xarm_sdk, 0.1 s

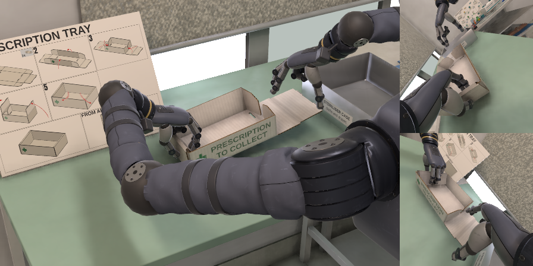R 522 -99 139, 5 2 -100, 93 37 5, 96, tips 15 -12 123, 24 104 125, 6 106 125, -10 41 67, -22 39 60. L 603 159 41, -2 -21 -98, 11 97 -21, 25, tips 15 -29 123, 23 -69 125, 6 -70 126, -10 -43 58, -22 -41 53. Base. Camera -473 782 882, 72 -44 -54, -53 -84 -1
right.set_servo_cartesian([522.0, -99.0, 139.1, 176.9, 0.2, 111.6])
right.set_gripper_position(850)
right.move_thumb(15.1, -11.7, 122.5)
right.move_index(23.6, 104.2, 124.8)
right.move_middle(6.4, 106.1, 125.3)
right.move_ring(-10.2, 40.6, 66.6)
right.move_little(-21.6, 38.8, 59.7)
left.set_servo_cartesian([602.8, 159.2, 40.7, -167.7, 0.1, 173.8])
left.set_gripper_position(224)
left.move_thumb(14.8, -28.9, 123.3)
left.move_index(23.1, -68.7, 124.9)
left.move_middle(5.5, -69.7, 126.1)
left.move_ring(-9.8, -42.7, 58.2)
left.move_little(-22.1, -41.3, 52.9)
base.move(0.0, 0.0, 0.0)

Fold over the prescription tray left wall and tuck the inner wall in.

right.set_servo_cartesian([522.0, -99.4, 139.2, 176.9, 0.1, 111.5])
right.move_thumb(15.6, -11.9, 122.7)
right.move_index(23.8, 106.4, 124.2)
right.move_middle(6.4, 106.2, 125.4)
right.move_ring(-10.0, 40.6, 66.5)
right.move_little(-21.2, 38.9, 59.8)
left.set_servo_cartesian([602.2, 154.6, 42.1, -177.0, 0.1, 174.3])
left.set_gripper_position(275)
left.move_thumb(14.8, -25.9, 123.3)
left.move_index(23.1, -72.7, 124.9)
left.move_middle(5.5, -74.7, 126.1)
left.move_ring(-9.8, -42.8, 58.5)
left.move_little(-21.8, -41.3, 53.5)
